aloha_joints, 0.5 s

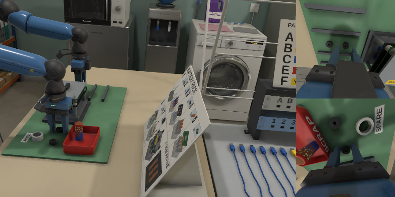R joints -8 20 55 2 -74 -77, 535 -146 826, 1 4 -100, -99 10 0, 38. L joints -6 17 66 0 -84 0, 533 171 865, 0 0 -100, -9 -100 0, 38. Torso joints 830. Base. Camera 863 -1061 1414, -2 90 -43, 100 5 7
[-0.100, 0.305, 1.156, -0.004, -1.464, 0.007, 0.41, -0.133, 0.350, 0.962, 0.040, -1.298, -1.348, 0.40, 0.830, 0.000, 0.000, 0.000]

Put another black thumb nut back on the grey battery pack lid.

[-0.099, 0.305, 1.156, -0.004, -1.464, 0.006, 0.41, -0.157, 0.370, 0.923, -0.002, -1.297, -1.314, 0.40, 0.830, 0.000, 0.000, 0.000]
